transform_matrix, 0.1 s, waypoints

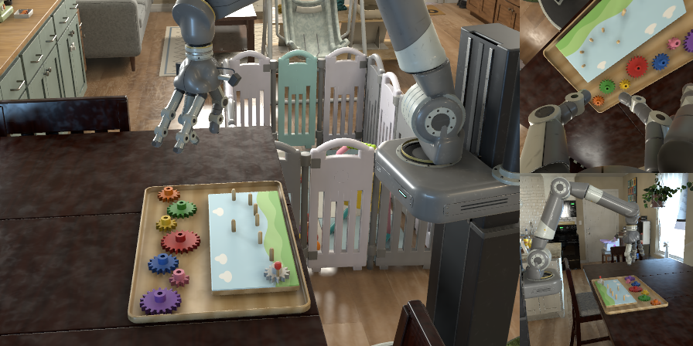R 584 -137 241, 0 0 -100, 75 66 0, 48, tips 0 -39 176, 30 124 157, 0 32 178, -30 124 157. Base. Camera 815 1259 845, -22 -86 -45, -97 26 -1
matrix: -0.659 0.752 -0.004 0.584 0.752 0.659 0.000 -0.137 0.003 -0.003 -1.000 0.241; gripper: 0.048; thumb: 0.000 -0.039 0.176; index: 0.030 0.124 0.157; middle: 0.000 0.032 0.178; ring: -0.030 0.124 0.157
base: 0.000 0.000 0.000

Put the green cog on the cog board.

matrix: -0.307 0.952 0.002 0.623 0.952 0.307 0.001 -0.175 0.001 0.002 -1.000 0.150; gripper: 0.016; thumb: 0.000 -0.025 0.174; index: 0.030 0.122 0.160; middle: 0.000 0.019 0.176; ring: -0.030 0.122 0.160
